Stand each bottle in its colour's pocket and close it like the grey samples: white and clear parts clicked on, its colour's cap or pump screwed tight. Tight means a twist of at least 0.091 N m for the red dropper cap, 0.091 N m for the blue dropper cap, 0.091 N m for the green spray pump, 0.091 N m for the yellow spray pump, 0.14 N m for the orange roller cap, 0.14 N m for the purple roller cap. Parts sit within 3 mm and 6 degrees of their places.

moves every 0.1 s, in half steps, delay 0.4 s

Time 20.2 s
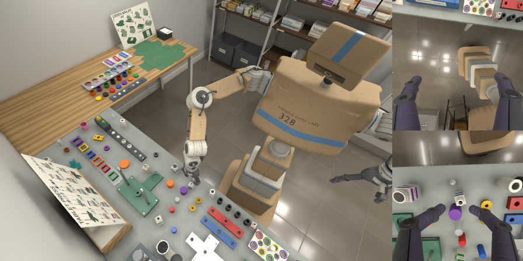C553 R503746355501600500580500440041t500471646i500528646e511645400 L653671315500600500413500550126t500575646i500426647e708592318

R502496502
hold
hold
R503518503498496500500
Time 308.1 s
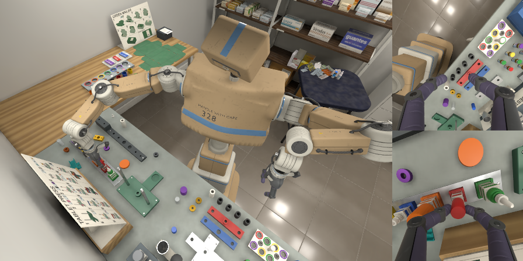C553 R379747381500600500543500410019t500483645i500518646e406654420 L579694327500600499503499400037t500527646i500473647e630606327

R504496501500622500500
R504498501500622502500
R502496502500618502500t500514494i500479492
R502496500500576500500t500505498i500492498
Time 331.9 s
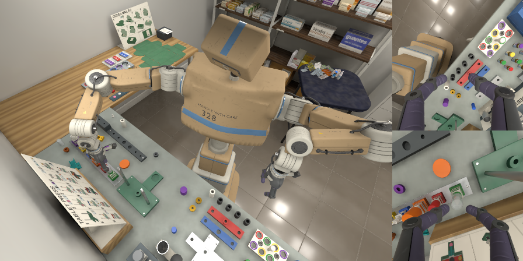C553 R395729370500600499542499409034t500475645i500525646e406638417 L579694327500600499503499400037t500527646i500473647e630605327

R621490510502498498500
R623512488502492498500
R623530472502476498500
R621540461500458498500
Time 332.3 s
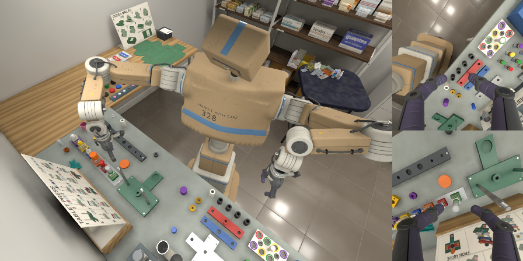C553 R413711376499600499542499409048t500468646i500532647e406628427 L579694327500600499503499400037t500527646i500473647e630605327

R616546456501442496500e542502384
R608548456501436496500
R608550454500430498500
R608552454498426498500
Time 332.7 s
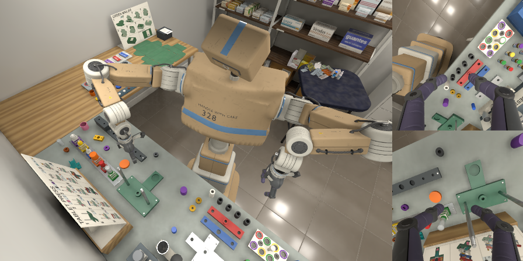C553 R433715372499600500552501415048t500468646i500532647e408626417 L579694327500600499503499400037t500527646i500473647e630605327

R608554456498426498500
R605554459498428498500
R605558461498432500500
R604560463498436500500
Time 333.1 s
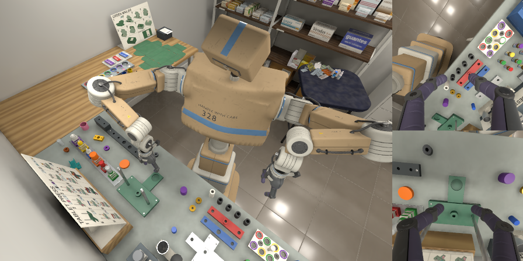C553 R455726362499600501584501446048t500468646i500532647e417628393 L579694327500600499503499400037t500527646i500473647e630605327

R599566466498448500500
R590568471498460498500
R562562479498478500500
R535550489
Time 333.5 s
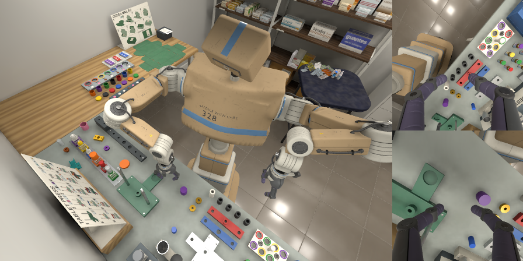C553 R476737353500600500600500493048t500468646i500532647e434636374 L579694327500600499503499400037t500527646i500473647e630605327

R513528497
hold
hold
hold
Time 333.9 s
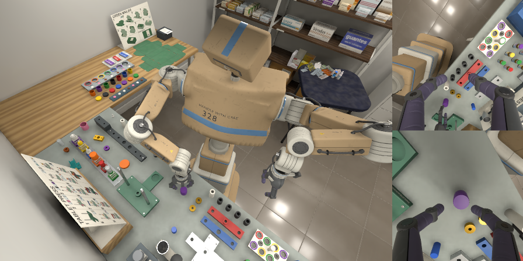C553 R492751347499600500598500517048t500468646i500532647e452648365 L580694327500600499503499400037t500527646i500473647e630605327

hold
hold
R497498503
R495498505e496494501
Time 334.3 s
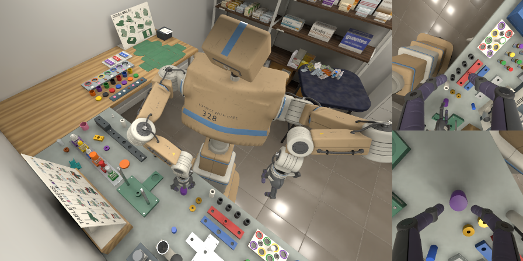C553 R493753347500600500599500517048t500468646i500532647e454651364 L579694327500600500503500400037t500527646i500473647e630605327

R495500505e500496500
hold
R499498504
hold
R499498504
R501512504
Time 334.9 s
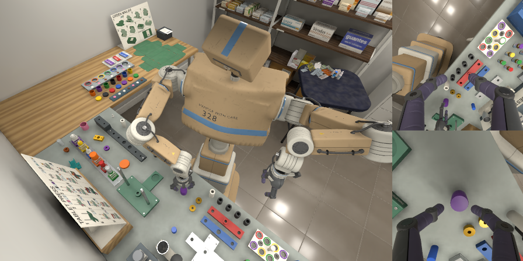C553 R493754347500600500599500517048t500468646i500532647e454650364 L579694327500600500503500400037t500527646i500473647e630605327

R505526505
R505534505
R503528505t500504501i500495500
R499518504
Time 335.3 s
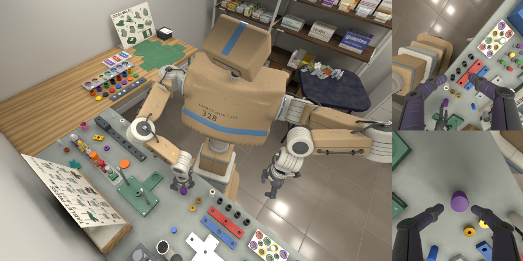C553 R493754347500600500599500517048t500468646i500532647e454650364 L579694327500600500503500400037t500527646i500473647e630605327

R500508502t500505500i500495500
Rt500506500i500495500
Rt500506500i500495500
Rt500505500i500495500
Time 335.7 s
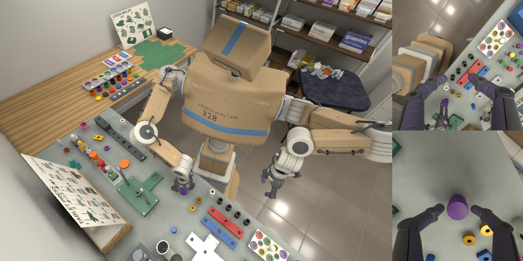C553 R494760348500600500599500517045t500469646i500530647e456655364 L579694327500600500503500400037t500527646i500473647e630605327

Rt500502499i500496499
Rt500505498i500490497
R497494503t500509497i500485495
R495476505500494500500t500510497i500485495
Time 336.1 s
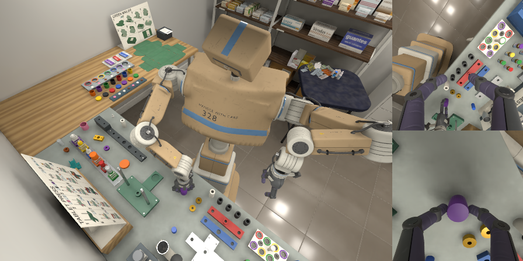C553 R494761348500600500599500517035t500475647i500526647e456656364 L579694327500600500503500400037t500527646i500473647e630605327

R490452506500484500500t500511497i500485496
R473428512500462500500
R455414519500438500500e455416511 Le498504498
R445406525502424500500
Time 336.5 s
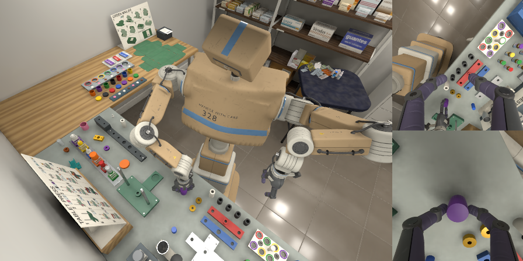C553 R493760348500600500598500517033t500475646i500524646e456656364 L579694327500600500503500400037t500527646i500473647e630605327

R447408525502426500500
R456424523502442500500
R468444517502460500500
R483470511502480500500
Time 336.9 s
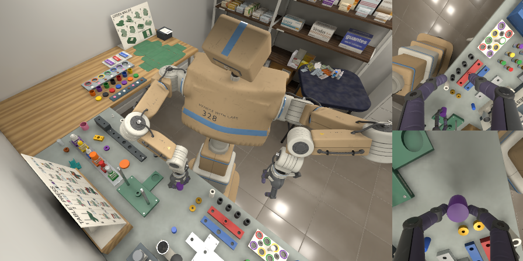C553 R487746350500600499588501547032t500476646i500524647e449644365 L579694327500600500503500400037t500527646i500473647e630605327

R495486505
hold
hold
hold
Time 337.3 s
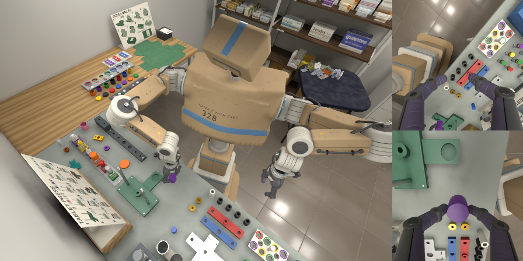C553 R479732354500600500565500576032t500476646i500524647e441630371 L579694327500600500503500400037t500527646i500473647e630606327

R499498504
B500495496
B500484489
B500471481
B500459473
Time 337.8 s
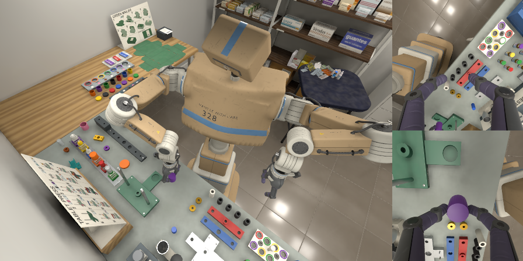C553 R479731354500600500564500577032t500476646i500524647e440628371 L579694327500600500503500400037t500527646i500473647e630605327

B500449466
B499441459
B499437456
B499432454
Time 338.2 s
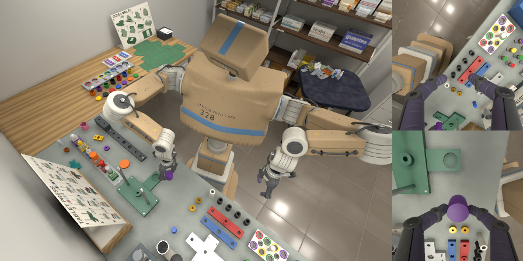C553 R473731358499600500566500575032t500476646i500524647e433628376 L573694328500600500501500400037t500527646i500473647e621605326

B499430453
B498431453
B499437457
B499443461
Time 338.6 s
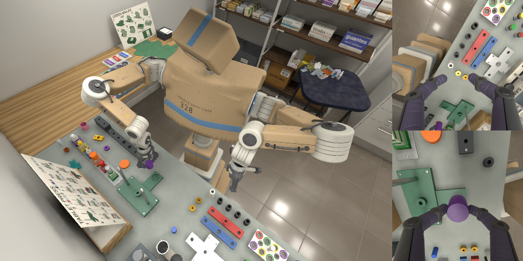C553 R444732375500600500574500567032t500476646i500524647e409628397 L540694334500600500490500401037t500527646i500473647e590605327

B499453468
B499463475
B500475483
B500488492
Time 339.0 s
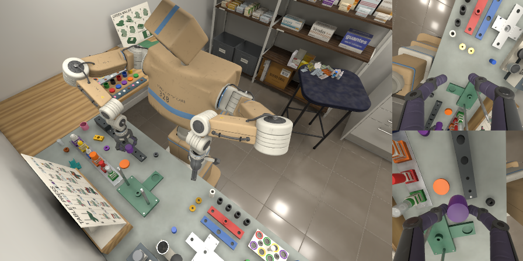C553 R414732399500600500582500557032t500476646i500524647e382628425 L504694346500600499477500403037t500527646i500473647e553605332

hold
hold
hold
hold
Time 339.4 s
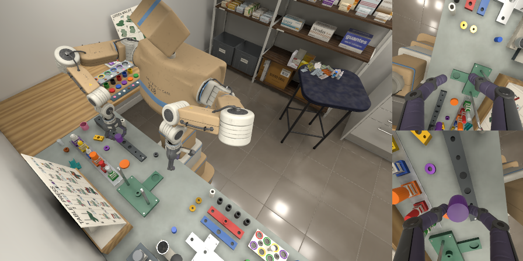C553 R398732414500600500586500550032t500476646i500524647e368628443 L484694355500600499469499405037t500527646i500473647e532606337

hold
hold
hold
hold
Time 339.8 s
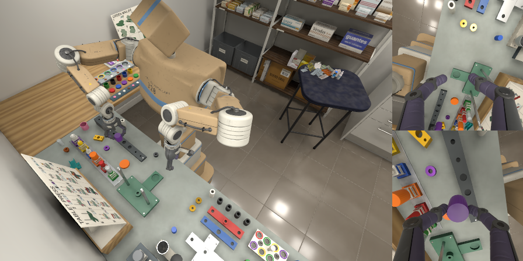C553 R398731414500600500587500550032t500476646i500524647e368628444 L484694355500600500469500405037t500527646i500473647e531605337

R472500508500490500500
R440502513500478500500
R408502519500462500500
R389504523500450500500e454510570
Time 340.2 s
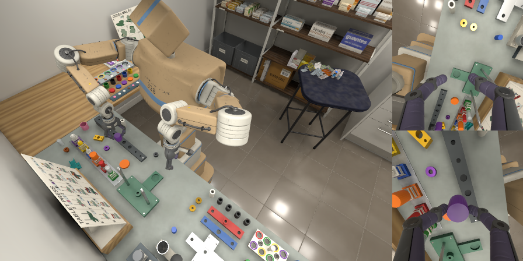C553 R398732415500600500587500550032t500476646i500524647e368628444 L483694355500600500469500405037t500527646i500473647e531605337

R376502524500438500500e452524578
R376500522500432500500e463526568
R377498520500428502500e474518556
R379498521500426502500e483514541
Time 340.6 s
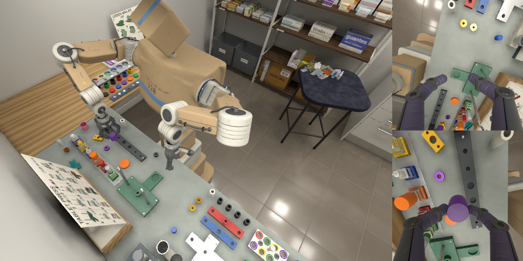C553 R384732417500600500575500566032t500476646i500524647e360629454 L483694355500600500469500405037t500527646i500473647e531606337

R379498521500426502500e487516530
R379498519500430502500e493522515
R381502519500436502500e498530500
R387508518500444500500e504536480
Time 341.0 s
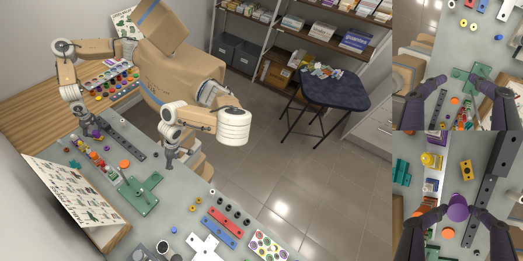C553 R362733421500600500543500590032t500476646i500524647e355632465 L483694355500600499469499405037t500527646i500473647e531605337

R417514513500458502500e506530473
R447518509500472502500e508530471
R477514503500486502500
hold
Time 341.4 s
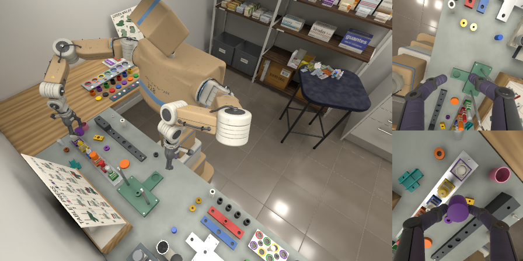C553 R337733425500600500496500600032t500476646i500524647e353636470 L483694355500600499469499405037t500527646i500473647e531606337

hold
R506496501500500502500
hold
hold
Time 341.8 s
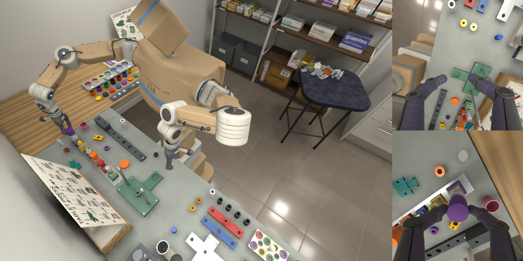C553 R323737427501600500475500597032t500476646i500524647e354642466 L483694355500600499469499405037t500527646i500473647e531606337

hold
hold
hold
R506498501
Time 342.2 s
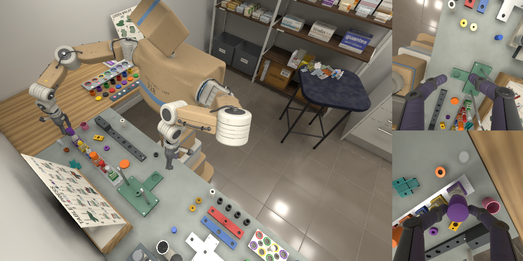C553 R324737427500600500475500597032t500476646i500524647e354642466 L483694355500600499469499405037t500527646i500473647e531605337

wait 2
R505496503
hold
R502506500
R498522498
R498534500
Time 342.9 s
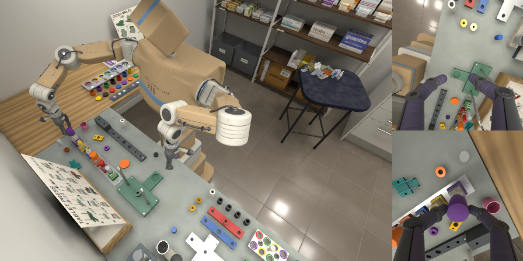C553 R324737427500600500475500597032t500476646i500524647e354642466 L483694355500600499469499405037t500527646i500473647e531605337

R500536500
R504528501
R504514501
hold
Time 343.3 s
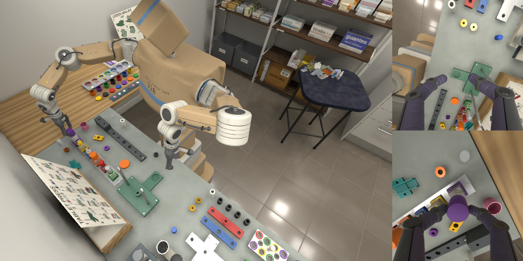C553 R324740427500600500475500597032t500476646i500524647e354644465 L483694355500600499469499405037t500527646i500473647e531605337

hold
hold
hold
hold
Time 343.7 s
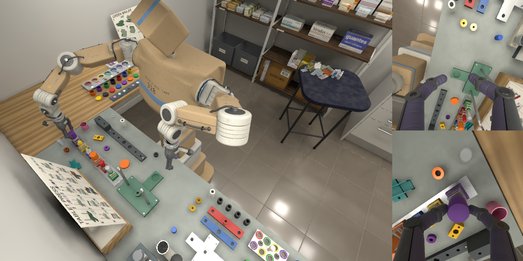C553 R323745426500600500475500597032t500476646i500525647e355648463 L483694355500600499469499405037t500527646i500473647e531605337

hold
R503498503500548500500t500515495i500477491
R503498503500596500500t500519493i500471488
R502498502500622500500
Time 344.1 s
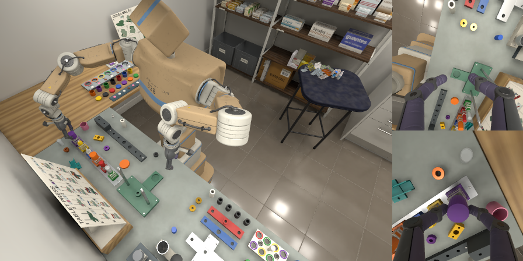C553 R323746426500600500475500597032t500476646i500525647e355648463 L483694355500600500469499405037t500527646i500473647e531606337

R502498502500624500500t500520492i500471488
R503498503500624502500
R503498503500624502500
R502498502500624502500
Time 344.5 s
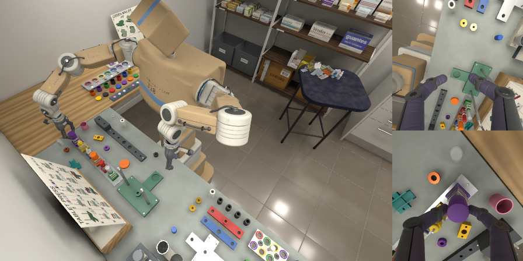C553 R323746426500600500506500600031t500476646i500524646e356649463 L483694355500600500469500405037t500527646i500473647e531606337

R502496502500626500500
R503498503500622500500
R503498503500624502500
R503496503500624502500e503506497
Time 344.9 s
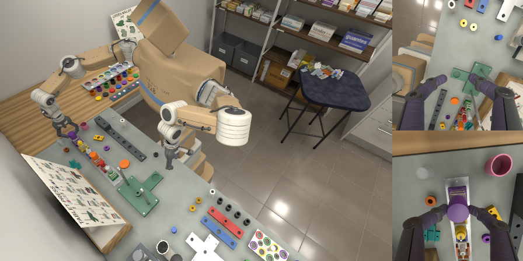C553 R323746426500600500580500560031t500477646i500524646e356653463 L483694355500600499469499405037t500527646i500473647e531606337

R503498505500626500500
R503496503500626500500e504498491
R503498503500626500500
R503498505500622502500e498500498
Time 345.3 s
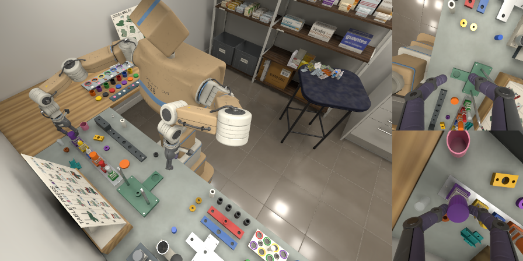C553 R323746426500600500594500467031t500477646i500524646e357657463 L483694355500600500469500405037t500527646i500473647e531605337

R505498505502624502500
R505498503500624500500
R505498503500624500500
R505498503500624500500
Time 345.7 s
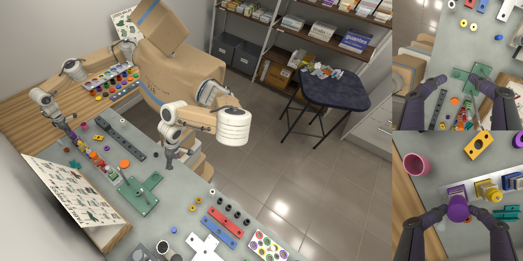C553 R323746426500600500534500406031t500477645i500524646e357657463 L483694355500600500469500405037t500527646i500473647e531605337

R505498503500626502500
R505498503500624500500
R503496503500614500500t500515495i500477492
R506496501500576500500t500505499i500492498
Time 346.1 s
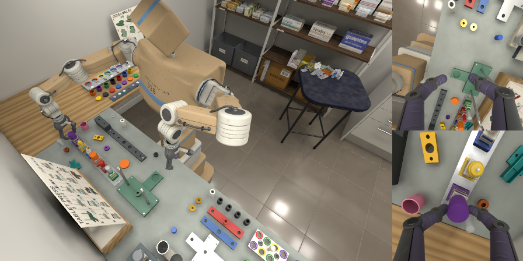C553 R323746427500600500461500408031t500477645i500524646e357658463 L483694355500600499469499405037t500527646i500473647e531605337

R506496501500532502500t500499500i500501500
Rt500497500i500503500
R503494503500492500500t500496500i500504500
R503496503500450500500
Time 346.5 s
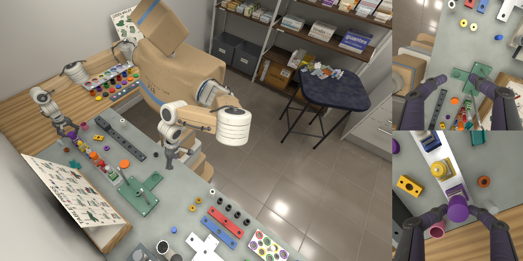C553 R323746427500600500405500470031t500477646i500524646e358660462 L483694355500600499469499405037t500527646i500473647e531605337

R503496503500406500500e499486494
R503496503500384500500
R505494505500378500500t500499500
R505496503500374500500i500501500
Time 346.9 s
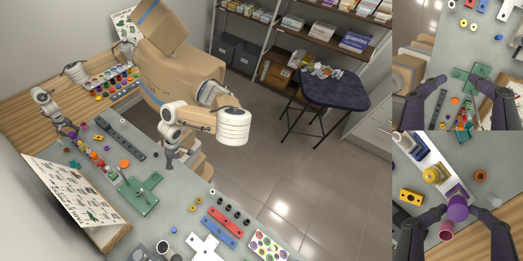C553 R323746427500600500402500478038t500473646i500527646e358660463 L483694355500600499469499405037t500527646i500473647e531605337

R503496503500376500500t500499500e497482493
R503496503500376498500t500499500
R503496503500378498500
R504496501500376500500
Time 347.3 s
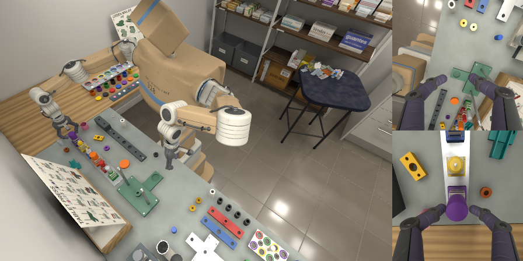C553 R323746427500600500449500414041t500471646i500529646e357658464 L483694355500600499469499405037t500527646i500473647e531605337

R504496501500376500500
R503496503500376500500
R504496501500378500500
R504496501500378500500
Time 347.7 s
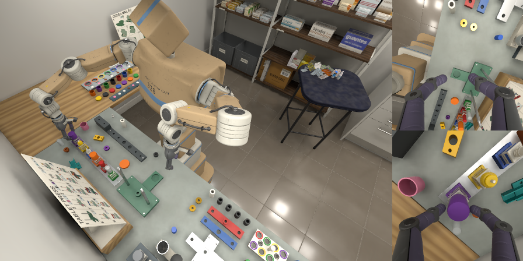C553 R323746427500600500523500403043t500470646i500529646e356655463 L483694355500600499469500405037t500527646i500473647e531605337

R504496501500378500500
R504496501500376500500
R504496501500376500500
R503496503500376500500e502496492
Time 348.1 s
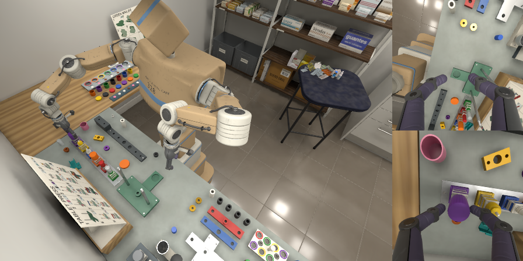C553 R323746427500600500589500455043t500470646i500529646e356652463 L483694355500600499469499405037t500527646i500473647e531605337

R503496503500376500500
R503498503500376500500e503502495
R504498501500378500500e503508495
R503496503500376500500
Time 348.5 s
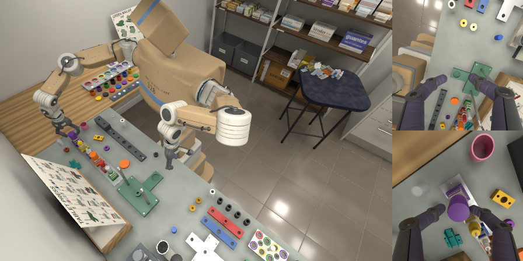C553 R323746426500600501592500539043t500470646i500529646e356648462 L483694355500600499469499405037t500527646i500473647e531605337

R505496503500384498500e504506493
R503496503500426500500
R503498503500468500500
hold
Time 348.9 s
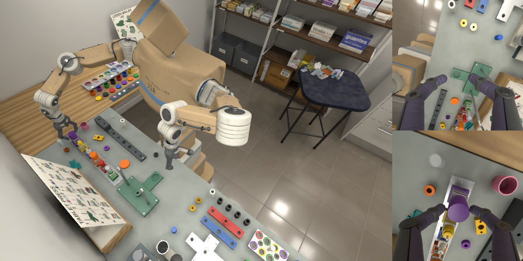C553 R323746426499600500530500596043t500470646i500529646e356648462 L483694355500600499469499405037t500527646i500473647e531605337

hold
Rt500505500i500495500
R504498501
Rt500505500
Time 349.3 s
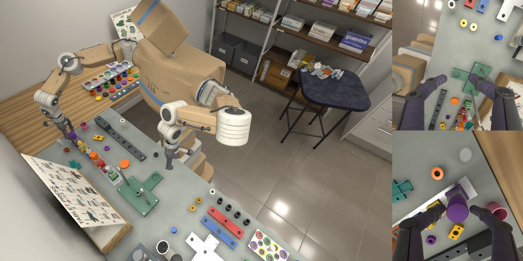C553 R323746427500600500475499597043t500470646i500529646e355648463 L483694355500600499469499405037t500527646i500473647e531605337

R503498503500508500500t500505500i500495500
R503498503500548500500t500501500i500499500
R503498503500592500500t500507498i500488497
R503498503500618502500t500515495i500478492
R503498503500624502500t500520492i500471488
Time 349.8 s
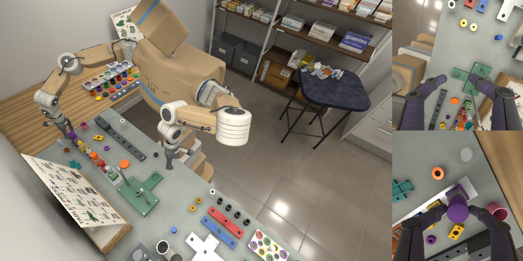C553 R323746426500600500475500597035t500474646i500526646e356648462 L483694355500600499469499405037t500527646i500473647e531605337

R504496501500624500500
R504496501500624500500t500520492i500471488
R506496501500624500500t500519493
R504496501500624502500
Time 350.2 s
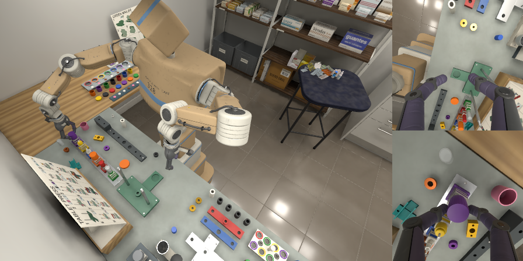C553 R323746426500600500528500596032t500476646i500524646e356651463 L483694355500600499469499405037t500527646i500473647e531605337

R504496501500624502500
R503498503500624500500
R503498503500626500500
R505498503500624500500
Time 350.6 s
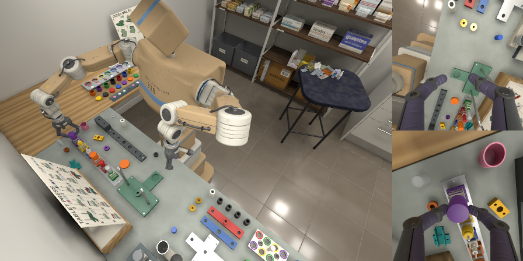C553 R323746426500600500595500530031t500477645i500524646e356655463 L483694355500600499469499405037t500527646i500473647e531605337

R504496501500624502500
R503496503500622502500
R503496503500626500500
R505496503500624500500
